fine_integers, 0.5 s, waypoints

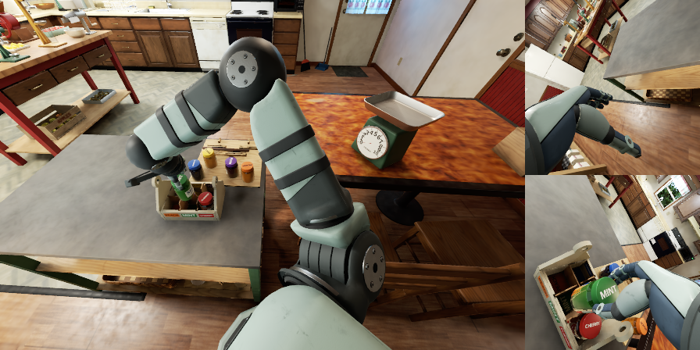R 551 -182 190, -1 0 -100, 86 -50 -1, 43, tips 13 12 105, 20 67 105, 5 66 105, -8 36 47. L 471 351 283, 0 0 -100, -100 0 0, 81, tips 13 10 103, 18 -89 104, 3 -89 105, -11 -90 102. Base. Head -50 48. Camera 105 -59 640, 43 -51 -74, -77 -64 0
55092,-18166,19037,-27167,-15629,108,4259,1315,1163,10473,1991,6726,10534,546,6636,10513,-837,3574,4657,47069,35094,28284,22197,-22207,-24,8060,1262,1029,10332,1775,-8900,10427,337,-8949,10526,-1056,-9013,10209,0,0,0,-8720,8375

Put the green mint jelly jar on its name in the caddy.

55307,-18117,17596,-27195,-15570,52,2794,1474,3747,9856,1906,5395,10340,519,5208,10127,-835,3578,4650,47067,35112,28281,22207,-22217,-31,8060,1259,1028,10332,1776,-8899,10427,337,-8949,10526,-1057,-9013,10209,-8,-8,-2,-8714,8375
